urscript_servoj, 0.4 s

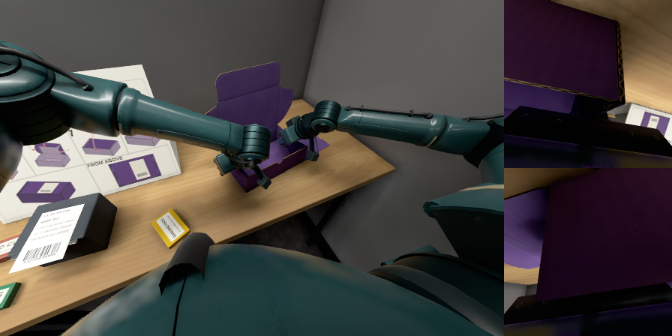R joints 76 66 -86 113 57 -52 40, 533 -262 21, 61 17 -77, -28 96 -1, 3. L joints 105 -6 -114 95 -110 82 -57, 460 -56 29, 57 18 -80, -30 95 0, 9. Torso joints 323. Base. Head -16 48. Camera 102 -21 400, 65 -19 -74, -28 -96 0
servoj([1.3320, 1.1494, -1.5080, 1.9671, 0.9873, -0.9049, 0.7056]) # right
rq_move(249) # right
servoj([1.8354, -0.1094, -1.9861, 1.6620, -1.9145, 1.4309, -0.9978]) # left
rq_move(234) # left
set_torso([0.323])
set_base([0.000, 0.000, 0.0000])
set_head([-0.2856, 0.8305])

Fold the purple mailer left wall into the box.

servoj([1.3085, 1.1507, -1.5201, 1.9682, 0.9437, -0.8733, 0.7194]) # right
rq_move(255) # right
servoj([1.8109, -0.1150, -2.0036, 1.6432, -1.9251, 1.4056, -0.9980]) # left
rq_move(241) # left
set_torso([0.321])
